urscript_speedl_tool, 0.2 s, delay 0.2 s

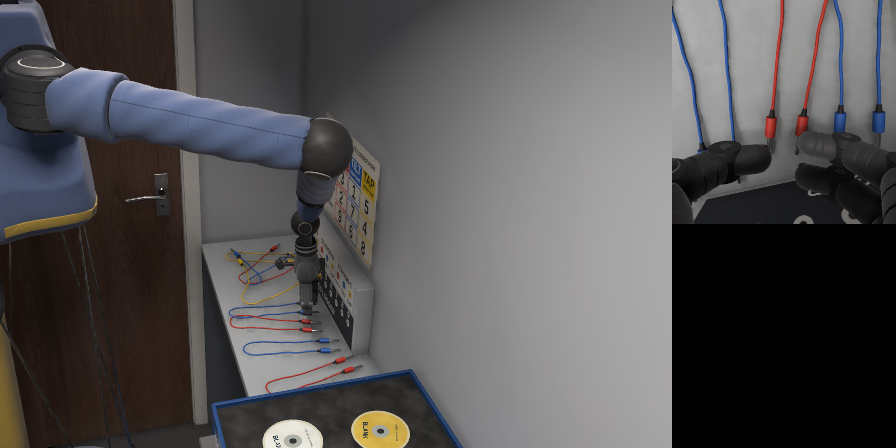R -17 1071 1597, 7 100 -1, 0 1 100, 20, tips 0 -22 159, 15 21 160, -15 21 160. Base. Camera 1144, 3 45 89, 100 -6 0

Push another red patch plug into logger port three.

speedl(in_tool([0.000, -0.006, 0.001, 0.00, 0.00, 0.00]), a=5)
rq_move(221)
set_thumb([0.000, 0.000, 0.000])
set_index([0.000, 0.000, 0.000])
set_middle([0.000, 0.000, 0.000])
set_base([0.000, 0.000, 0.00])
